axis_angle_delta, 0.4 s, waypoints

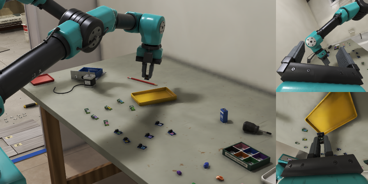R 768 83 115, -16 3 -99, 71 -69 -14, 14. L 666 267 276, 12 -91 39, -74 -35 -57, 94. Camera -104 -1167 660, 51 77 -38, 82 -57 -4

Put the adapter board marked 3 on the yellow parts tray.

right position: 1.1 -0.3 -5.1; rotation: -0.99 -0.14 0.00 10.4; gripper: 0.0
left position: 0.0 0.9 0.2; rotation: -0.87 -0.45 0.21 0.2
